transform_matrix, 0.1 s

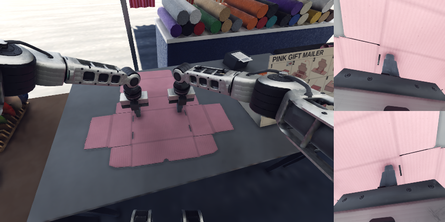R 543 -60 15, 0 0 -100, 14 -99 0, 0. L 514 137 15, 0 1 -100, 14 -99 -1, 0. Base. Head 0 50. Camera 116 0 513, 64 0 -77, 0 -100 0
right matrix: 0.990 0.142 0.002 0.543 0.142 -0.990 -0.002 -0.060 0.001 0.002 -1.000 0.015; gripper: 0.000
left matrix: 0.990 0.144 -0.003 0.514 0.144 -0.989 0.010 0.137 -0.001 -0.011 -1.000 0.015; gripper: 0.000
base: 0.000 0.000 0.000
head: 0.001 0.874

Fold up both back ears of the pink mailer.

right matrix: 0.996 0.091 0.003 0.538 0.091 -0.996 -0.001 -0.063 0.003 0.002 -1.000 0.007
left matrix: 0.996 0.088 -0.001 0.520 0.088 -0.996 0.009 0.136 -0.001 -0.010 -1.000 0.007
